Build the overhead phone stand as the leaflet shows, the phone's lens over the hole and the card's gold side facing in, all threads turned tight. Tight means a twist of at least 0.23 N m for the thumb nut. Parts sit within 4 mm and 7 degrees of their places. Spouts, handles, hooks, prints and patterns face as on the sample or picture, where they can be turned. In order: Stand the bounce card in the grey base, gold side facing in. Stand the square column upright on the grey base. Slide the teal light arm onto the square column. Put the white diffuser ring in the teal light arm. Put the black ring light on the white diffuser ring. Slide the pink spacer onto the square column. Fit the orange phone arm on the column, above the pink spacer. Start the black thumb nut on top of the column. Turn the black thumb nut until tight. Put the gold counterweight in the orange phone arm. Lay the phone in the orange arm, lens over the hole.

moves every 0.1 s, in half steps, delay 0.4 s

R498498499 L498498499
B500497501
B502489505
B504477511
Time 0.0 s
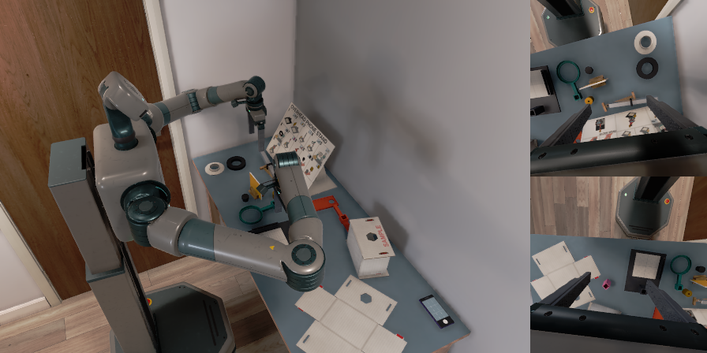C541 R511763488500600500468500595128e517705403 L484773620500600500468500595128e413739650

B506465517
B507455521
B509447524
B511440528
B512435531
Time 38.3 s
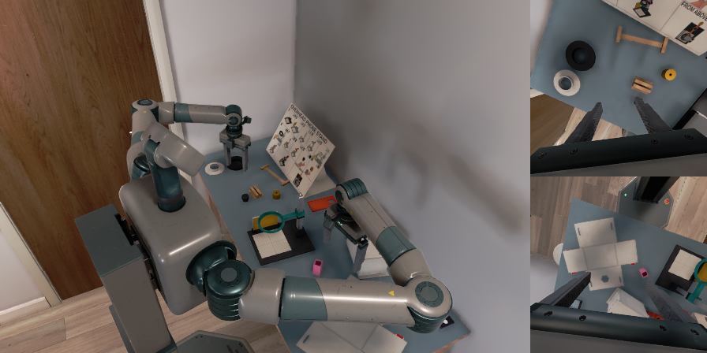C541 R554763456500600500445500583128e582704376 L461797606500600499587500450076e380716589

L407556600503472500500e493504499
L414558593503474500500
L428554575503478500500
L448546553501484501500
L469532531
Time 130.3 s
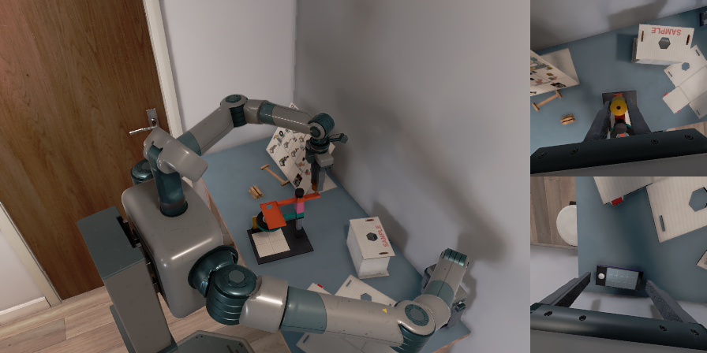C541 R640821443509599504463500593128e579732378 L542762534501600500533500406036e467704575

L497526500
L497522500
hold
hold
hold
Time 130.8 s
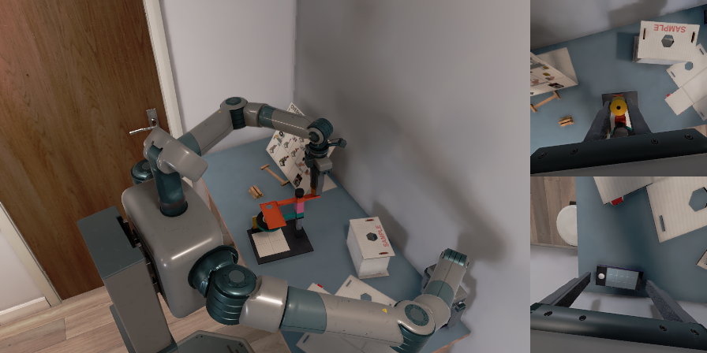C541 R640821443509599504463500593128e579732378 L542767534502600501533500406036e467707576

hold
hold
L497498500
L497500500
L496500501
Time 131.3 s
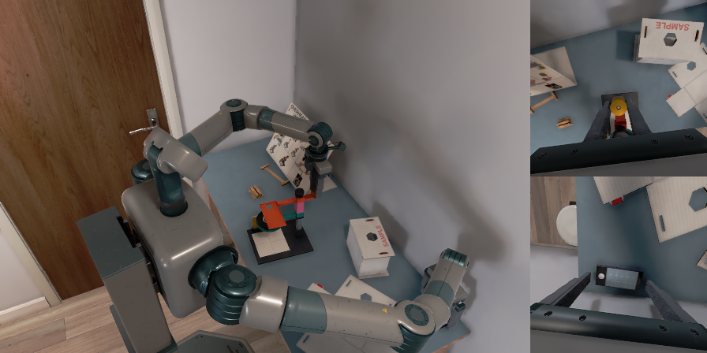C541 R640821443509599504463500593128e579732378 L542770534502600501533500406036e466709576

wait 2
L497502500500500500521
hold
L497500500
L497498500
R497502500 L497492500
R499514501499500499500 L497484500
R497526503 L497470500
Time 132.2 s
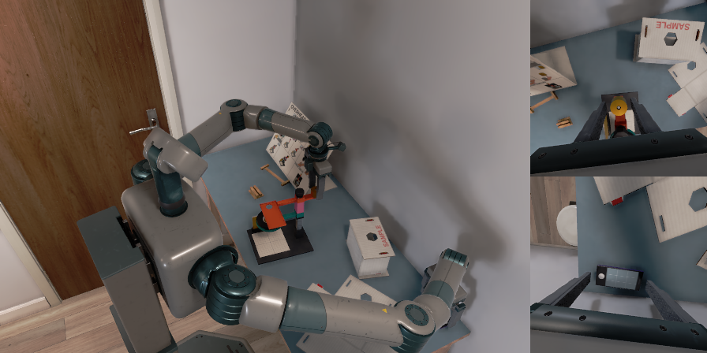C541 R640821443509599504463500593128e579732378 L542771534502600501533500406057e466709576

R497534503 L497452500
R499530501 L497446500e501468499
L497448500
L497462500
R497500500
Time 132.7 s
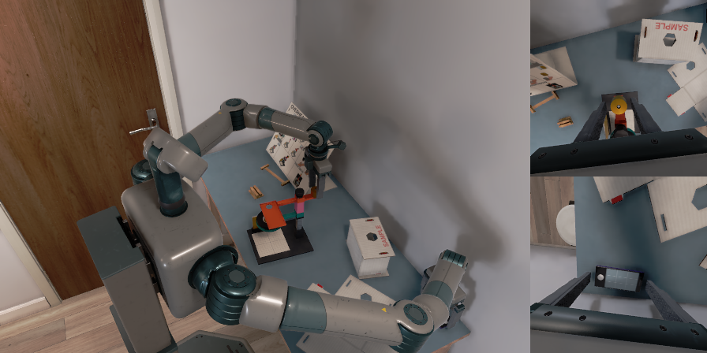C541 R640823444509599504463500593128e579733379 L542768534502600501533500406057e466709576

hold
L497496500
R497496500501500499484
hold
hold
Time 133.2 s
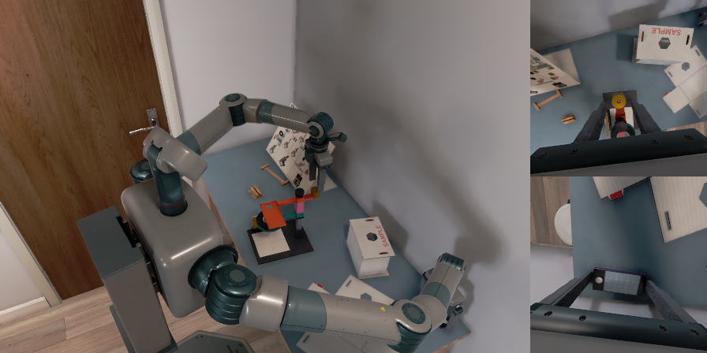C541 R640827444510599504463500593128e578735380 L542761534502600501533500406057e467703576

hold
R497496500500500500492
hold
hold
R497484500 L490498513
